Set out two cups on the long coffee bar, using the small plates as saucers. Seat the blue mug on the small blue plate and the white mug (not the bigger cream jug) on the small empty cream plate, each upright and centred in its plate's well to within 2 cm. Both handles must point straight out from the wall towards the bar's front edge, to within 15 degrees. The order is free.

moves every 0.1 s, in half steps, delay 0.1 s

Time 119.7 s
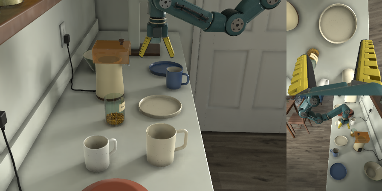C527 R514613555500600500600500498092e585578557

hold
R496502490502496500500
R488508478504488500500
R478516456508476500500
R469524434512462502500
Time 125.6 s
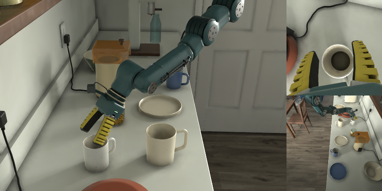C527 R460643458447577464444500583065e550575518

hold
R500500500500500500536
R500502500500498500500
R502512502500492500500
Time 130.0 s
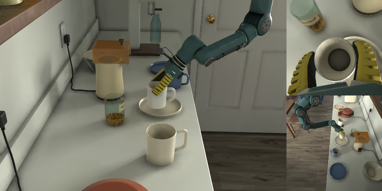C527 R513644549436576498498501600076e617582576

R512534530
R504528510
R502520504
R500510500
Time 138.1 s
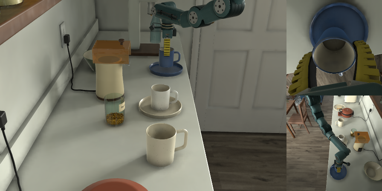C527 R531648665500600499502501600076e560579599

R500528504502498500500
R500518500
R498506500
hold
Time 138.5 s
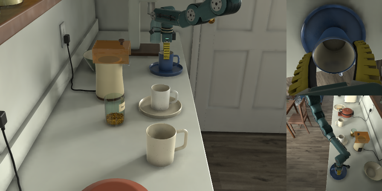C527 R531653667500600500502500600076e559580599

hold
R500502500500500502511
hold
hold
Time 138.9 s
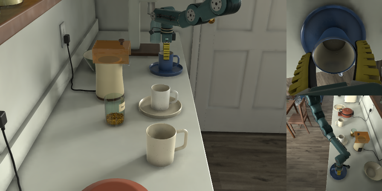C527 R530653667500600500502500600087e559580599

hold
R500490500
R500474500
R504450500
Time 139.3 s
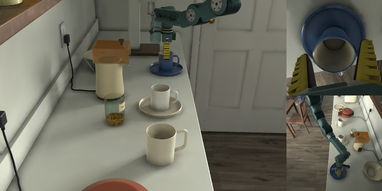C527 R530651667499600500502500600092e560580599

R514424498
R522412500
R528416500
R530434498
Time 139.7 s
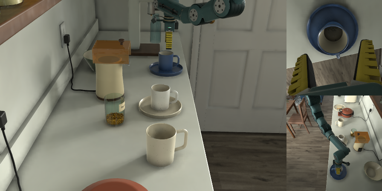C527 R534634667499600501502499600092e563579597

R524456498
R514476498
R506490500
hold
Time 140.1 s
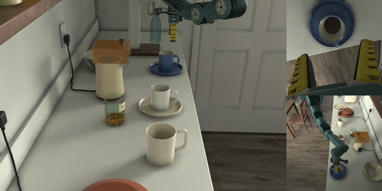C527 R538627666499600500502500600092e564578597

hold
hold
hold
hold
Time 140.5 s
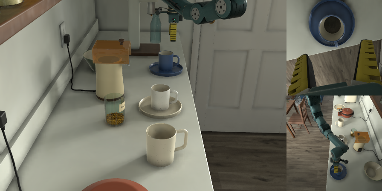C527 R538627667500600500502500600092e564578597

hold
hold
hold
hold
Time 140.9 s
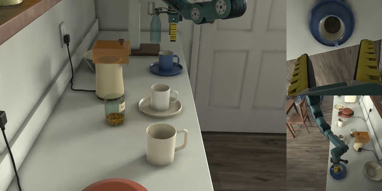C527 R538627667500600500502500600092e564578597

done
